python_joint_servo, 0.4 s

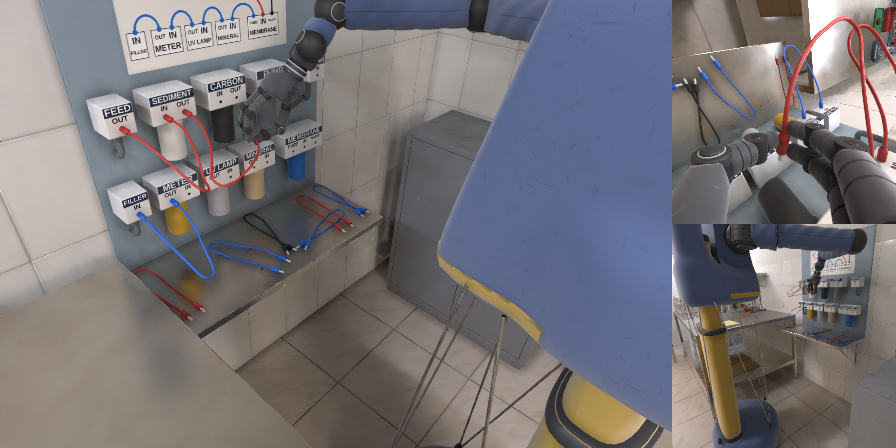R joints 83 34 -87 105 -54 -5 82, 799 71 1156, 19 56 -80, 19 78 60, 7, tips 0 -17 176, 15 11 178, -15 14 178. Torso joints 896. Base. Camera -124 678 1644, 58 -58 -57, -69 -73 4
arm.servo_j([1.448, 0.592, -1.513, 1.828, -0.945, -0.083, 1.423])
arm.gripper.move(0.007)
arm.move_thumb(0.000, -0.017, 0.176)
arm.move_index(0.015, 0.011, 0.178)
arm.move_middle(-0.015, 0.014, 0.178)
torso.move(0.896)
base.move(0.000, 0.000, 0.000)

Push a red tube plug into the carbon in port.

arm.servo_j([1.651, 0.428, -1.591, 1.639, -1.151, 0.013, 1.154])
arm.gripper.move(0.000)
arm.move_thumb(0.000, -0.001, 0.169)
arm.move_index(0.015, 0.000, 0.173)
arm.move_middle(-0.015, 0.001, 0.173)
torso.move(0.893)
